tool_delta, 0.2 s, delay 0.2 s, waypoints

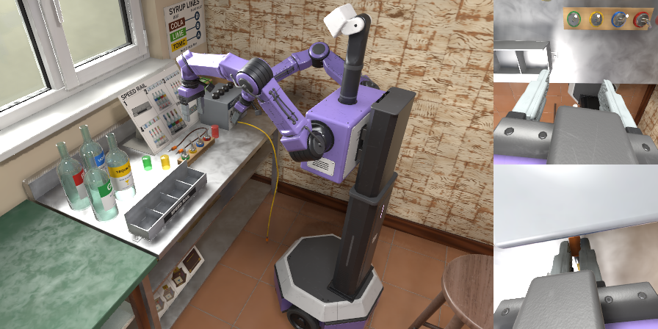R -63 902 1631, -40 89 21, 46 0 89, 14. L -215 703 1317, 0 100 0, 61 0 79, 69. Base. Camera 1737, 0 59 81, 100 1 0

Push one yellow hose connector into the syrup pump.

R507500504500502500486 L503500502500500500500 B500500500
